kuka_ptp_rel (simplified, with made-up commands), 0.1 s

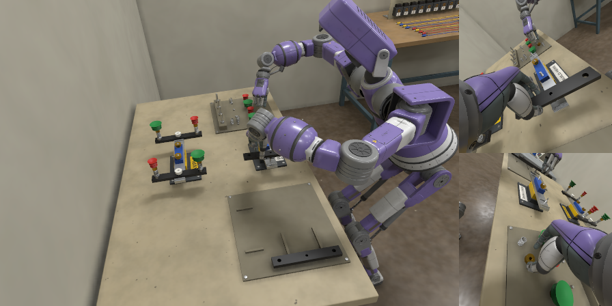R joints 93 91 -65 103 120 -63 -56, 430 -379 41, 0 0 -100, 51 86 -1, 21, tips 15 22 124, 15 72 125, 6 43 74, -10 40 66. L joints 124 39 -84 88 116 -69 -42, 534 63 108, -1 0 -100, -3 100 0, 24, tips 14 -28 124, 24 -67 125, 7 -68 125, -10 -43 56. Torso joints 348. Base. Camera 706 982 825, -5 -80 -60, -99 13 -9

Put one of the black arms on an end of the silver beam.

L: PTP_REL {A1 -0.05, A2 -0.01, A3 -0.05, A4 -0.13, A5 0.01, A6 0.11, A7 0.57}
L: GRIP(8.7)
